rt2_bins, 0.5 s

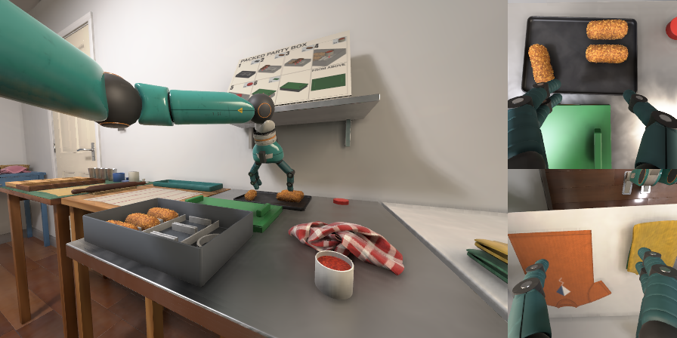R 379 -493 236, 0 0 -100, 0 100 0, 126, tips 0 -75 146, 12 74 147, -12 74 147. L 687 195 73, 46 -1 -89, -7 -100 -3, 91, tips 0 55 145, 12 -53 147, -12 -54 147. Base. Head 24 4. Camera 177 37 160, 91 40 -7, 40 -92 0

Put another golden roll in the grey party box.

0 128 128 128 128 128 128 0 128 128 128 128 128 128 128 128 128 162 106 118 128 128 128 70 128 128 128 128 128 128 128 128 128 128 128 128 128 128
